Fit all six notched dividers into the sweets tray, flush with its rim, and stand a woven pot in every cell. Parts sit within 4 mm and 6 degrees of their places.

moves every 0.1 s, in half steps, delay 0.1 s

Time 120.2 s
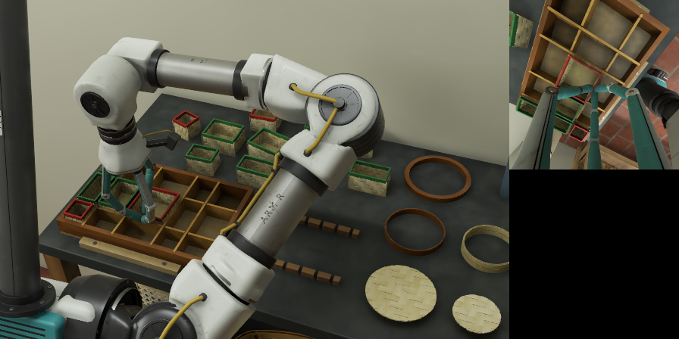C541 R439716467503600508462509408000t500492699i505504699m496503699e522643438

R497494499t500499500i501501500m499501500
R497484499t500499500i501501500m498501500
R500472500t500498500i502501500m498501500
R505460509t500496500i505502500m495502500
R515456522t500496500m495502500
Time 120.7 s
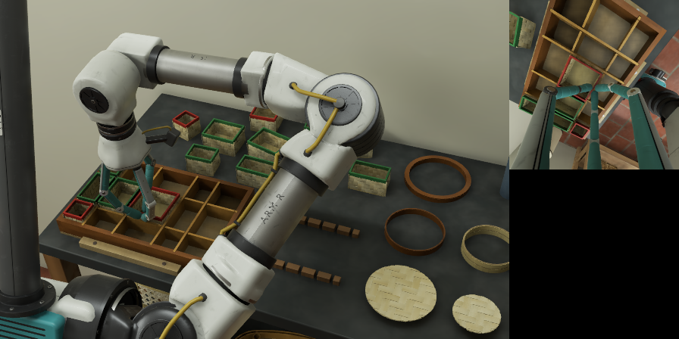C541 R439713468503600508462509408008t500488699i508505699m492505699e522642437

R532466546502498499500t500499500e517508487
R549480569i502501500m498501500e523520492
R568492592e528532496
R580498609e529540502
R588500619502498499500t500499500e525538504
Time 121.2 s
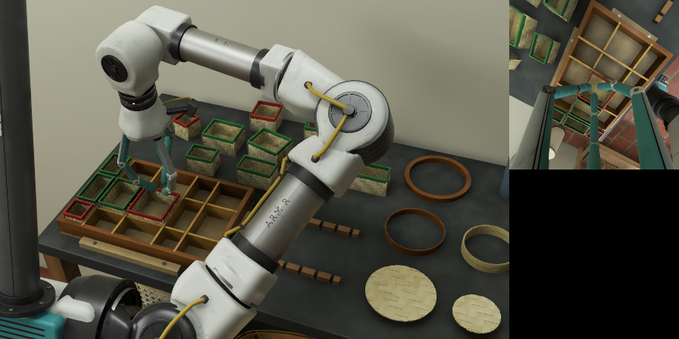C541 R451708483503600508463509408015t500487699i512507699m488507699e527646436

R589498621
R589498621
R590498623503498497500
R590498623
R590498623e486518531
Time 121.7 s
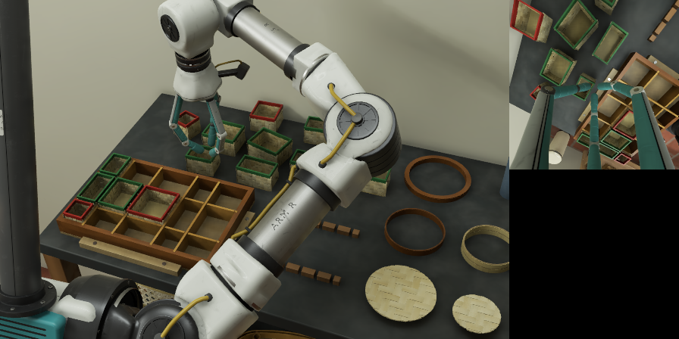C541 R471708510503600509464509407015t500486699i512507699m488507699e528652440

R589498621
R585500616503498497500
R576504602
R561512584
R540518558
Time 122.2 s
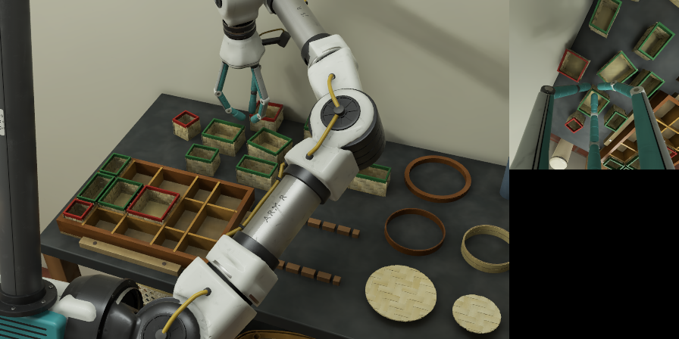C541 R489710534504600509465509407015t500486699i512507699m488507699e523656448

R523520534
R509514514
hold
hold
hold
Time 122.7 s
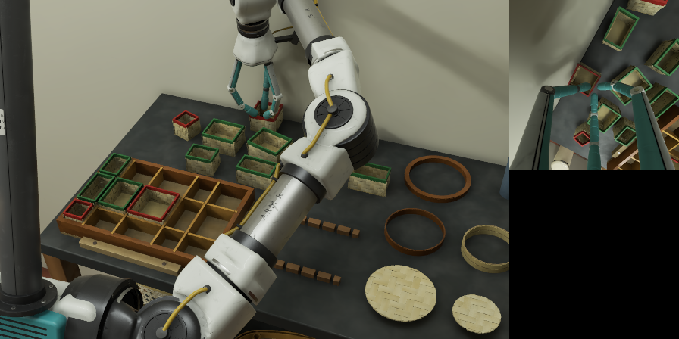C541 R493713539504599510465510407015t500486699i512507699m488507699e522658450

hold
R497510499
R497522497t500502500i499499500m502499500
R497528497t500504500i497498500m503498500
R497524497t500504500m503498500
R497514499t500504500i497498500m503498500
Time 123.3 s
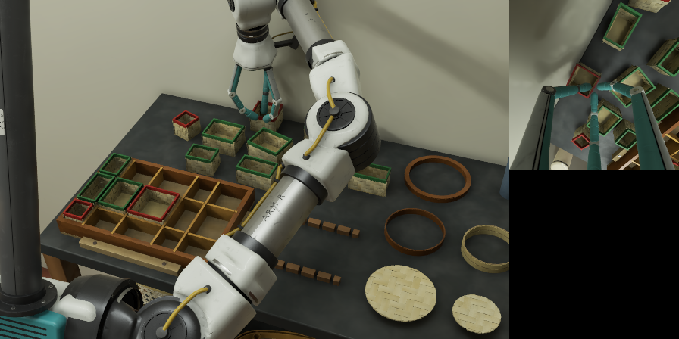C541 R493716539504599510465511407010t500489699i510506699m490506699e523660450

R497506499500498500500t500504500i497498500m503498500
Rt500504500i497498500m503498500
Rt500499500i496498500m504497500
Ri496497500m500499500
Ri496497500
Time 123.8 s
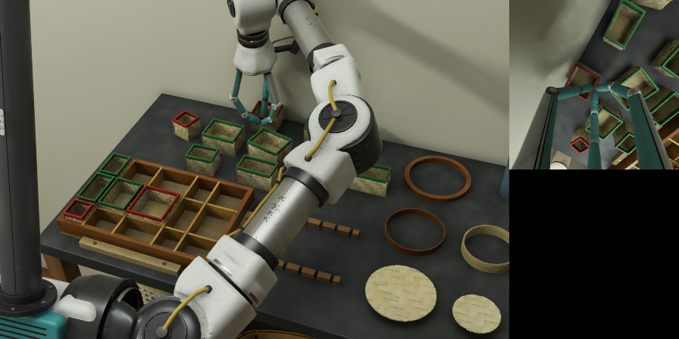C541 R493718539504599510466511407003t500490700i506504700m494504700e524660450

Rt500504499i498498499m504498499
Rt500509497i492495496m511494496
Rt500514495i486491493m517490493
Rt500514495i484490492m517489492
Rt500514495i484490492
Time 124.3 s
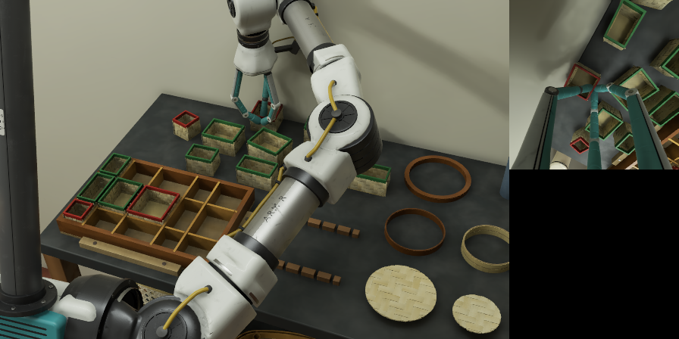C541 R493718539504599510466510407000t500492699i504503699m496503699e524660450

hold
hold
R497484499
R497468499
R497440497
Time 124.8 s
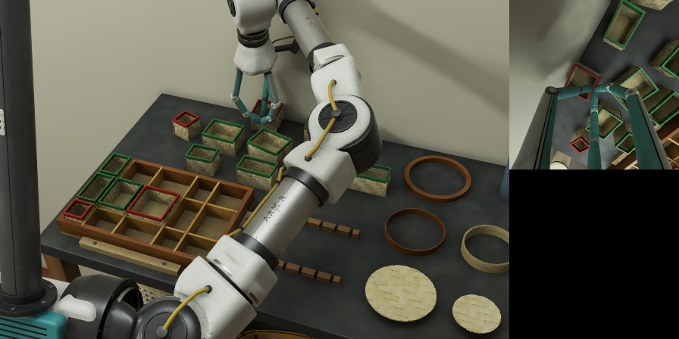C541 R493716539504599510466511407000t500492699i504503699m496503699e523659450

R493420494500498500500
R479420484500486500500
R460434468500470500500
R435462445499448498500e508484482
R414482427500428500500e519492476
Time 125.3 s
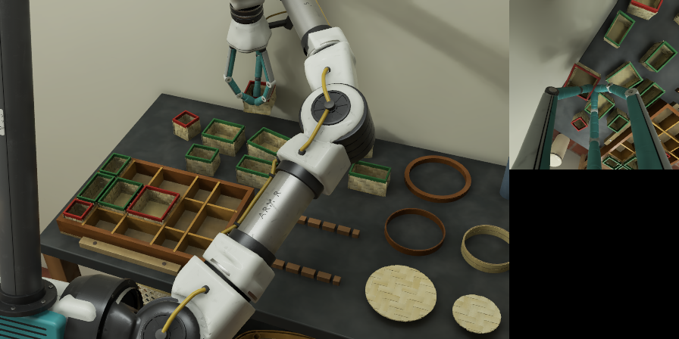C541 R487702534503599510481511402000t500492699i504503699m496503699e521654448

R393492411500410500500
R384498404500402500500
R380498399498398501500
R377496398498398501500
R377496398498398501500
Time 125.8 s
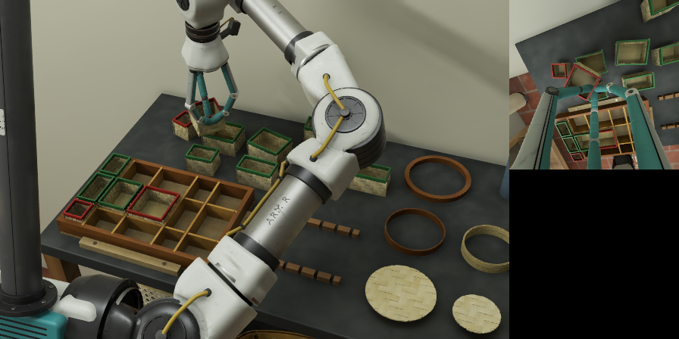C541 R462702514496599510550511414000t500492699i504503699m496503699e524654445

R384500404498400501500e490508519
R399504416498414501500
R417508430498430501500
R442516453498454501500
R465520474498472501500
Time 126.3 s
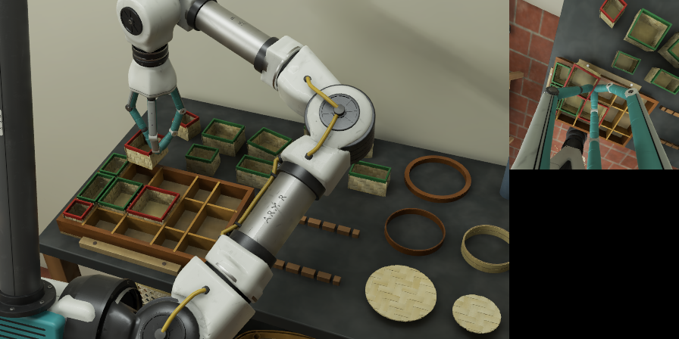C541 R442703497491600505590510457000t500492699i504503699m496503699e521655449

R483516489
hold
hold
R499498498
hold
hold
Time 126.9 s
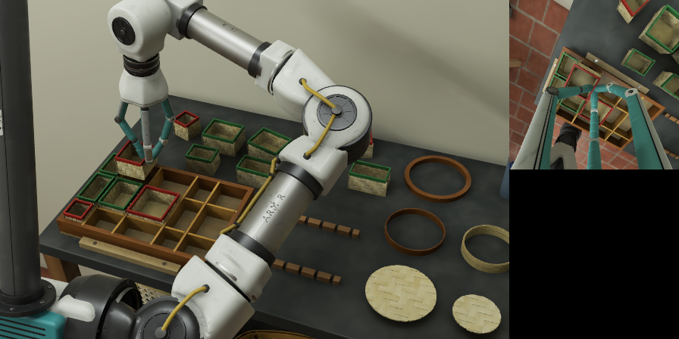C541 R440706496491600504592510462000t500492699i504503699m496503699e521656450

hold
R497506499497500499500
R497514499497502497500
R498522501
R497524499
R497528499499500498500
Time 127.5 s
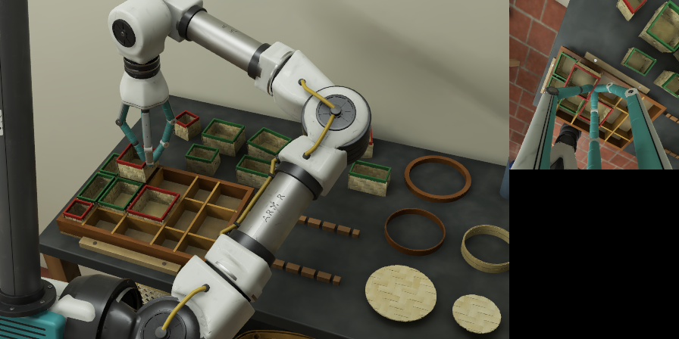C541 R440708496492600503592508461000t500492699i504503699m496503699e521657451

R497530499
R497532499
R497528499
R497522499
R497512499
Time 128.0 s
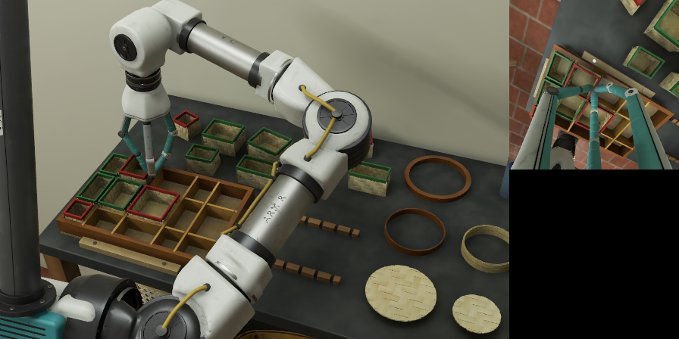C541 R440715496493600502592508461000t500492699i504503699m496503699e522660452

hold
hold
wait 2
R497502499t500507497i492495496m508495496
Rt500501500i500500501m500500501
R497500499t500499500i501500500m499500500
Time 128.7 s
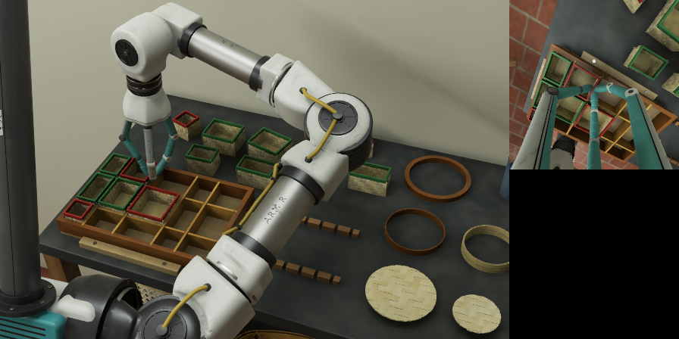C541 R440716496493600502592508461000t500491699i505503699m496503699e522661452

R497498499t500499500i501501500m498501500
R497488499t500499500i502501500m498501500e502494495
R498472501t500498499i503502500m498501500
R507458506t500495500i505503500m495503500
R521452516t500496500i505502500m495503500
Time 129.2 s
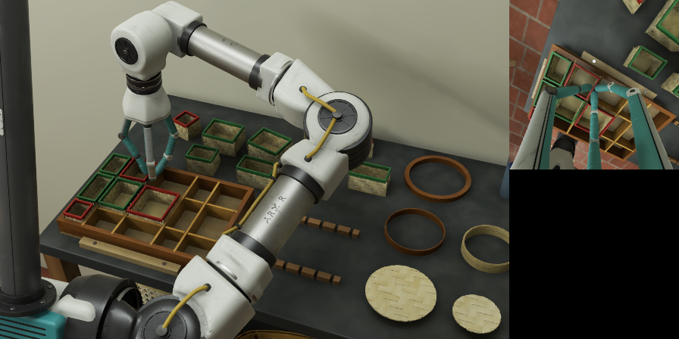C541 R440714496493600502592508461007t500488699i508505699m493505699e521658451

R545466535499500498500t500499500m496502500
R571480553499502496500t500501500
R595492572498502494500
R612496585499502492500e516514492
R618498589499502492500e509510497
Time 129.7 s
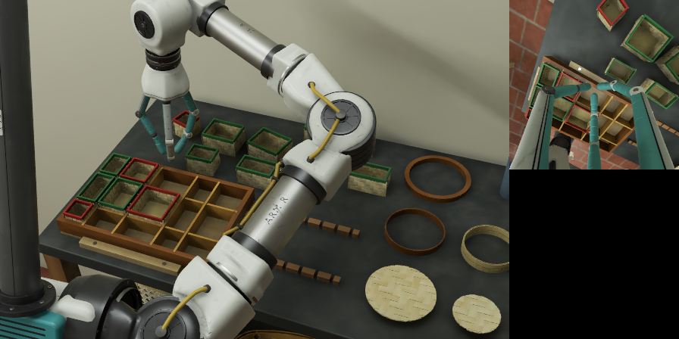C541 R454708506494600501592506461015t500486699i512507699m488507699e524659450

R618500589499502492500e501508504
R606504578499502492500
R588512566500502494500
R559518544
R535520526
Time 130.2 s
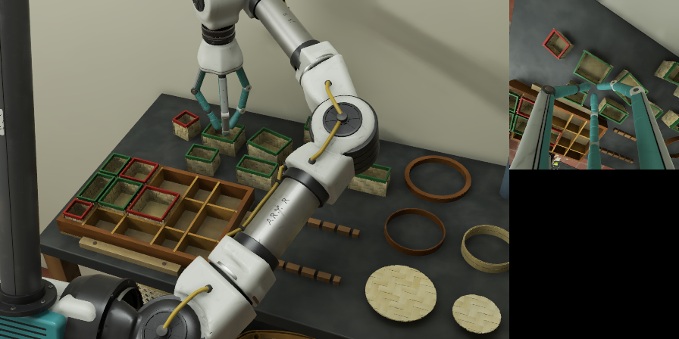C541 R478710524499600500591501459015t500486699i512507699m488507699e524661450

R515514512
hold
hold
hold
R497510499
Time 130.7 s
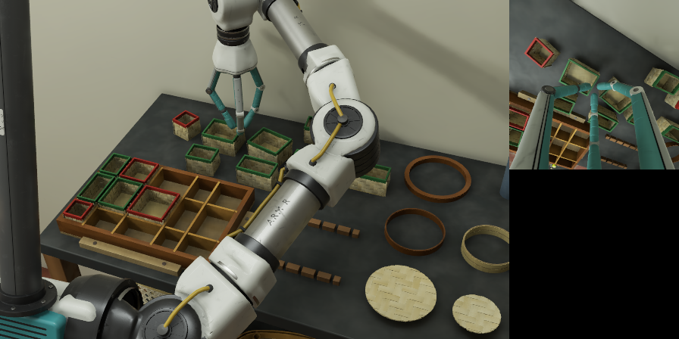C541 R481713526500600500591500459015t500486699i512507699m488507699e524662451

R497522499t500502500i498499500m502499500
R497528497t500504500i496498500m504497500
R495524498t500504500
R497514497t500504500i496498500m504498500
R497504499t500504500i496498500m504498500
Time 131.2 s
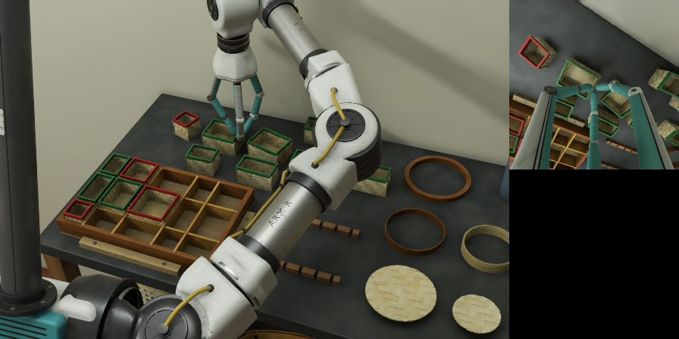C541 R481717526500600500591500459006t500490699i508505699m492505699e525665451

R497500499t500499500i496497500m504497500
Rt500499500i496497500m499500500
Rt500504499i497498499m502498499
Rt500510497i491495496m509494496
Rt500514495i486491492m516491493
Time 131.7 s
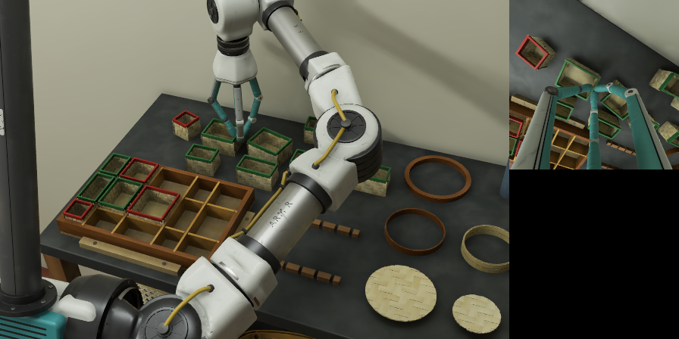C541 R481718526500600500591500459001t500491699i504504700m494504699e525665451

Rt500514494i484489491m517490491
Rt500514495m517490492
hold
hold
R497486499
R497472499
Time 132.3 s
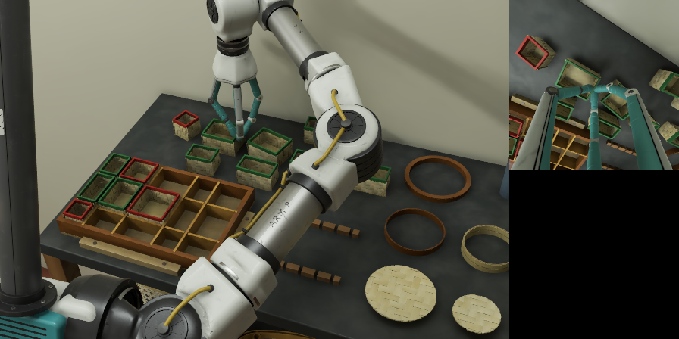C541 R481718526500600500591500459000t500492699i504503699m496503699e525665451

R497448499
R496428495
R491422486e482462498
R481432473e489458487
R467454450e502458476
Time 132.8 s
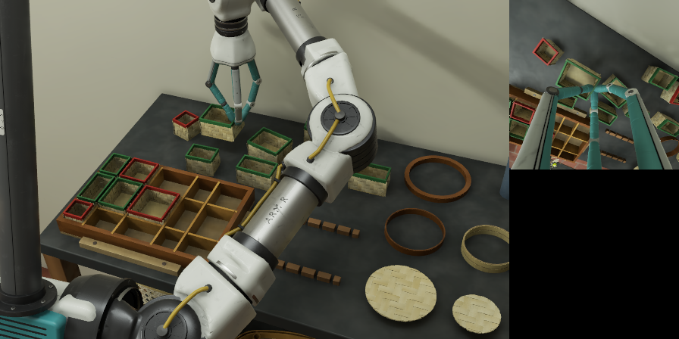C541 R479703523500600500591500459000t500492699i504503699m496503699e523658450

R453474425499498498500e516472469
R441490402e526486465
R431496389500498500500e529492464
R425496383500496500500
R428496384
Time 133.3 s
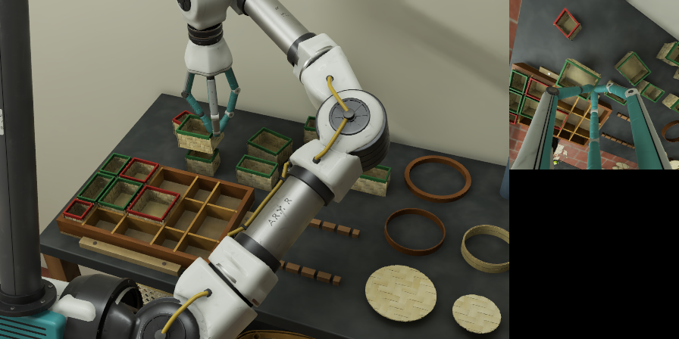C541 R468702505501600501592500460000t500492699i504503699m496503699e527653442

R438504401
R453512424498498501500
R469518450
R481518471
R489512487
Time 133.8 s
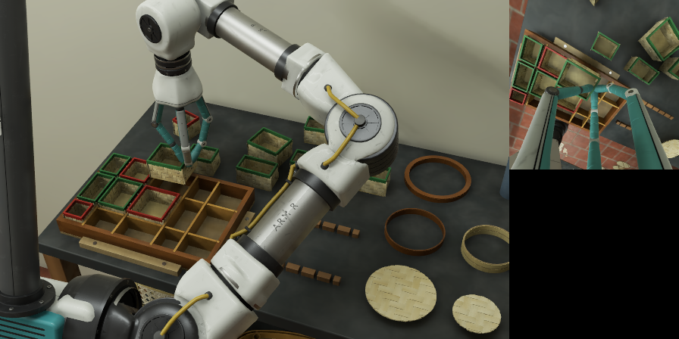C541 R458704489501600501592500462000t500492699i504503699m496503699e529652439

R494506496499500503500
hold
hold
hold
R499504498501498504500
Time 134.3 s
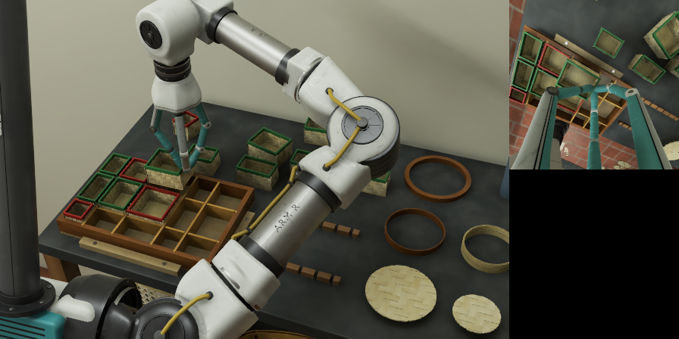C541 R458705489500600500592500462000t500492699i504503699m496503699e529653439

R499514498503498508500e520516486
R501522497
R499524498
R497526499
R497530497
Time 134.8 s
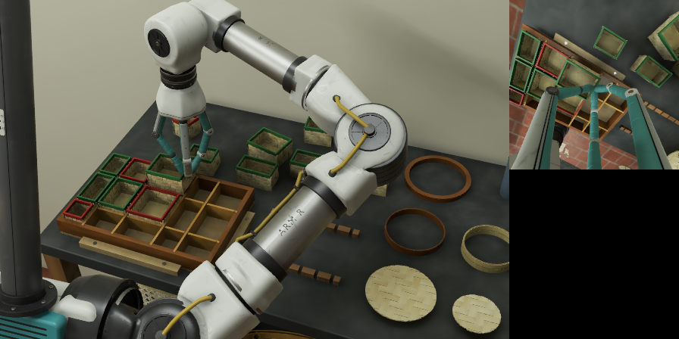C541 R458711489496600501593504463000t500492699i504503699m496503699e532656438

R497532499
R497530499
R497520499
R497512499
hold
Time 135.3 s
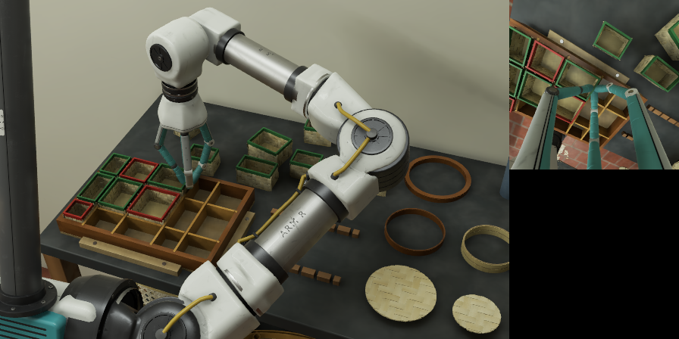C541 R458716489496600501593504463000t500492699i504503699m496503699e533658438

hold
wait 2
R497500499t500507498i492495497m508495497
Rt500499500i500500501m500500501
R497498499i501500500m499500500
R497496499t500499500i501501500m499501500
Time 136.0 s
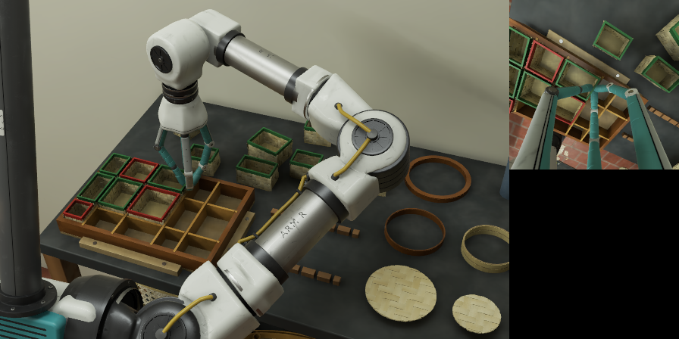C541 R458716489496600501593504463002t500490699i505504700m494504700e533659438

R497486499t500499499i502501499m498501499
R497472499t500498500i503501500m498501500
R505458507500502500500t500496500i505502500m496502500
R515454518500504500500i505502500m496502500
R534466541499510498500t500499500e499494498
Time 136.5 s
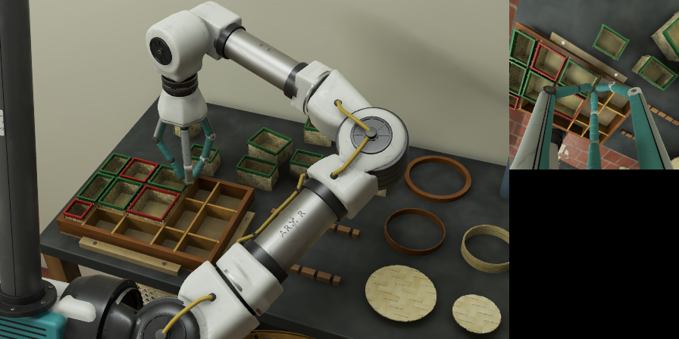C541 R459711490496600501592504462012t500486699i510506699m490506699e532657438

R553480564499514498500i502501500m498501500e500498500
R574492586499518496500
R588498602500520496500
R596500610500522496500
R595500608500524496500
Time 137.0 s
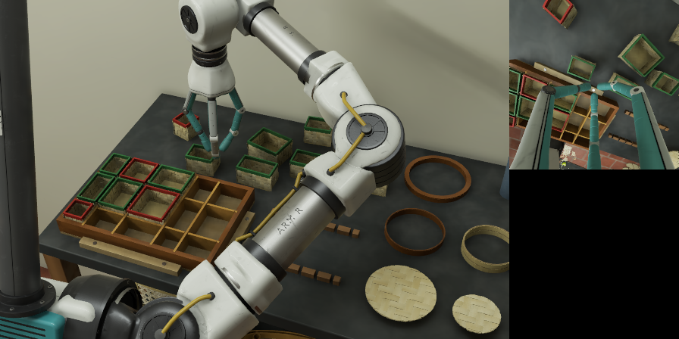C541 R475709508498600500587502450015t500486699i512507699m488507699e531658440

R584504595500522496500
R567510578500518496500
R545518554500512496500e485508523
R524520532
R511514513
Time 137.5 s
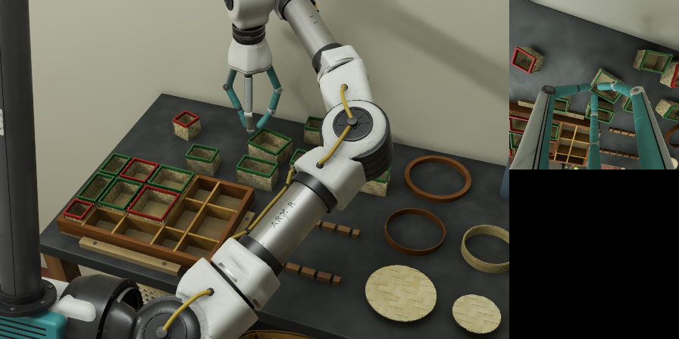C541 R490712524500600500580500440015t500486699i512507699m488507699e527659446

hold
hold
hold
hold
R497510499
R496522500t500502500i499499500m501499500
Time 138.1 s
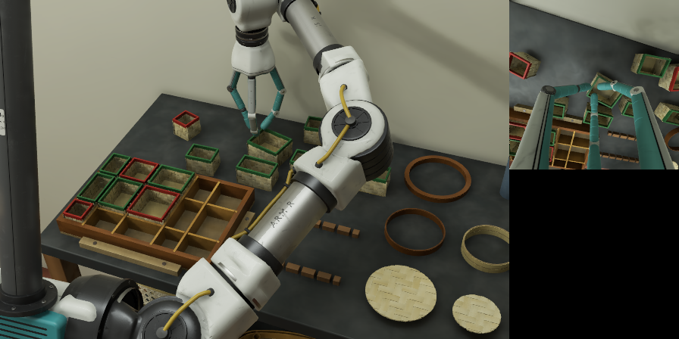C541 R490713525500600500580500440015t500486699i512507699m488507699e528660446

R496528500t500504500i497498500m503498500
R497524499t500504500
R497514497t500504500i497498500m503498500
Rt500504500i497498500m503498500
Rt500499500i497498500m503498500
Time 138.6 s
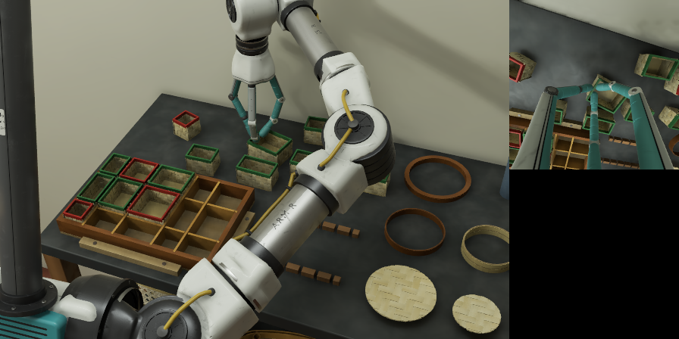C541 R490718525500600500580500440006t500491700i509505699m492505699e529662446

R497498499t500499500i501500500m503497500
Rm504497500
Ri500499500m500499500
Rt500507498i492496498m505497498
Rt500512495i486492494m511493494
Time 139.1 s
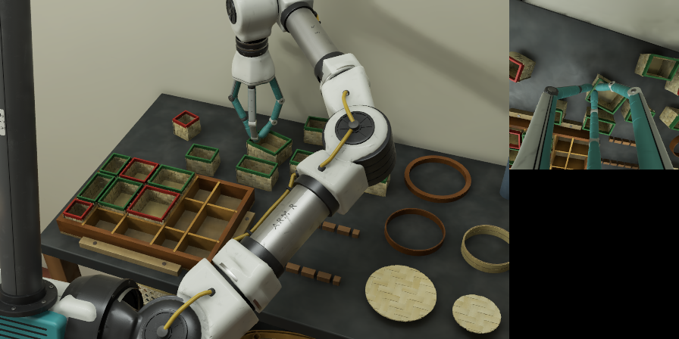C541 R490718525500600500580500440004t500490700i508504699m495504700e529662446

Rt500514494i484490493m516490492
Ri486490493
Ri485490493
R497496499t500512496
R497486499
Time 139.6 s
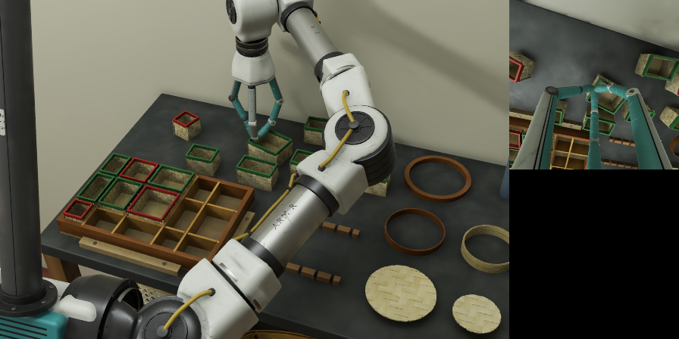C541 R490718525500600500580500440000t500492698i504504698m496503699e529662446

R497472499
R497446497
R496428495500502500500
R493422486500510500500
R489432470500522500500
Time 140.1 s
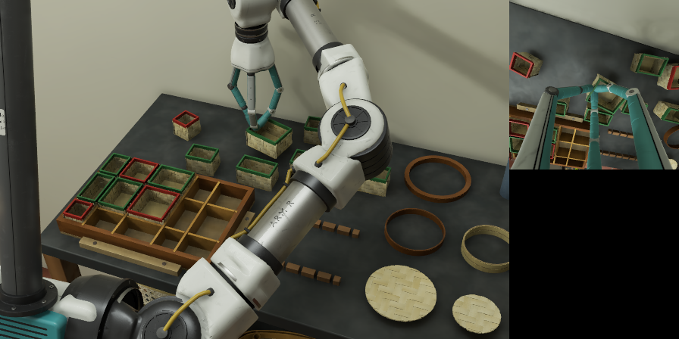C541 R490706524500600500578500437000t500492699i504503698m496503699e526658446

R479454444500540500500
R472474419500556500500e528480454
R463488394500574500500
R460494378500586500500
R456498369498594501500
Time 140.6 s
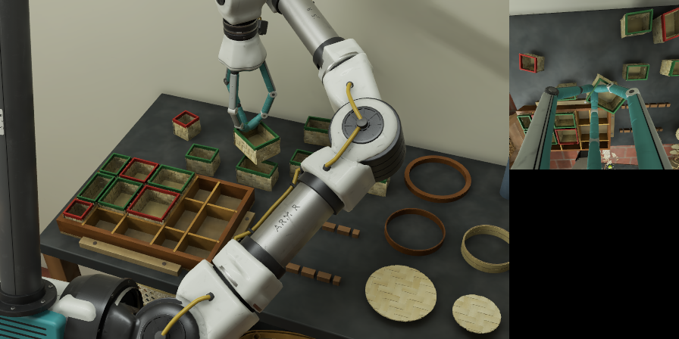C541 R484701507501600501546501411000t500492699i504503698m496503699e532653435

R455500367498596501500
R454498370498594501500e530484431
R456498375498590501500e527486435
R463504392498576501500e522488443
R470512417499560503500e516496458
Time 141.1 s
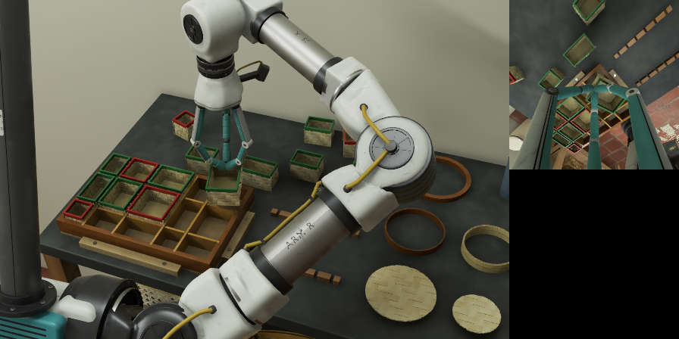C541 R475702478501600501476501403000t500492699i504503698m496503699e538649420

R480518446498540501500
R486518469498524501500
R493512486
hold
hold
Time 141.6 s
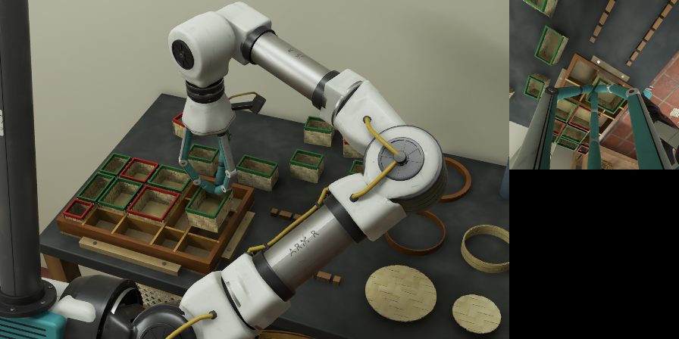C541 R473705472500600500462500408000t500492699i504503698m496503699e540649417

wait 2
R497508499496498501500
R497516499494498502500
R498524501494498502500
R498524501
R497526499
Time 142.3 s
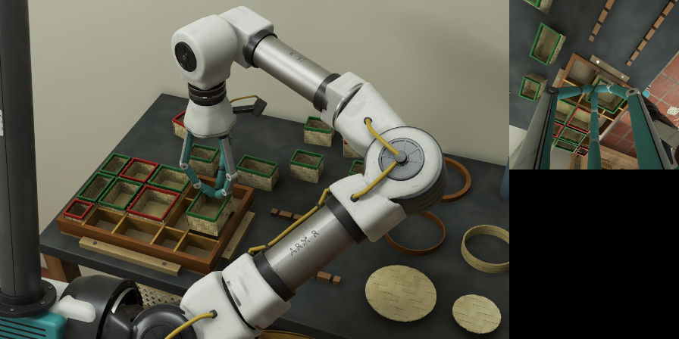C541 R473708472499600497463497407000t500492699i504503698m496503699e540651418

R497530499
R497532499
R497528499
R497520499
R497512499
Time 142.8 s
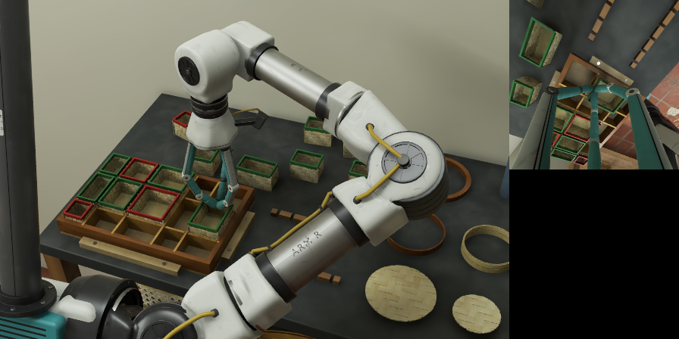C541 R473715472499600497463497407000t500492699i504503698m496503699e542654419

hold
hold
hold
R497500499t500509497i489493495m512493495
Rt500503499i496498499m504497499
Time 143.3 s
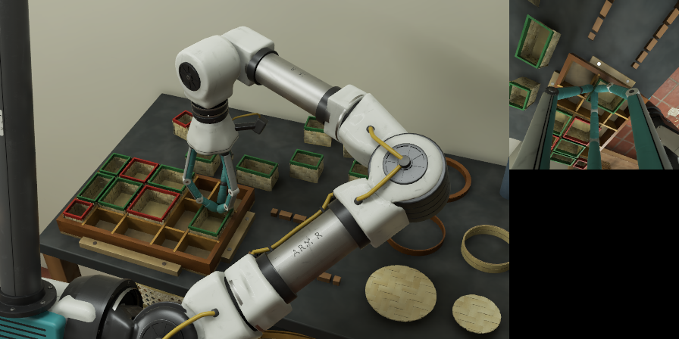C541 R473716472499600497463497407000t500492699i504504698m496503699e542654419

Rt500499500i501500500m499500500
R497494499t500499500i501500500m499500500
R497484499t500498500i502501500m499501500
R497472499t500498500m498501500
R504460505t500497499i503501499m497501499e494488496
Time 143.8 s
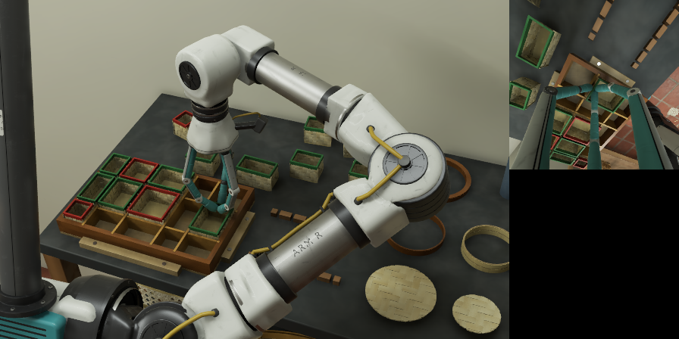C541 R473715472499600497463497407005t500489699i507505699m494505699e542654419

R513454517502498499500t500498500i503501500m496502500e497488492
R531464538i504501500m496502500e500496496
R550478561504498499500t500499501i503501501
R571492583504498499500
R585496599505496496500
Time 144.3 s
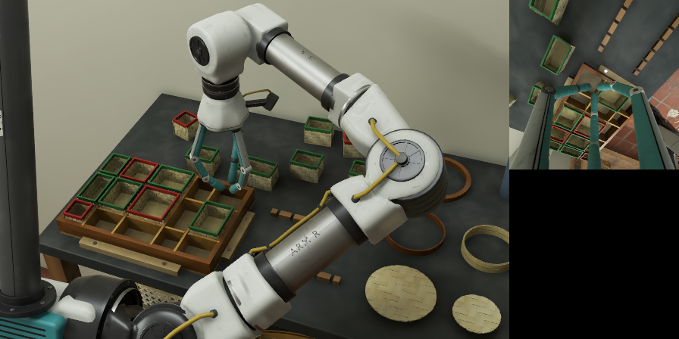C541 R481709482499600499464499407014t500486699i511507699m489507699e541653419

R594498606505496496500m499500500e498514522
R596498610507496495500i501500500
R596498610507496495500
R596498610508496497500
R596498610508496497500
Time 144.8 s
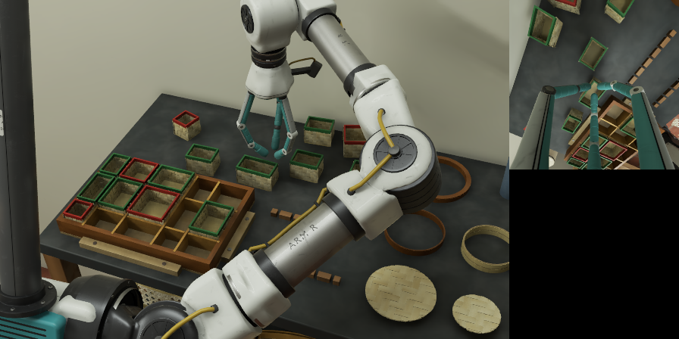C541 R502708506501600502467502406015t500486699i512507699m488507699e539655426

R592500607508496497500
R581504592507496495500
R564512575507498495500e478510540
R542518551
R524518530
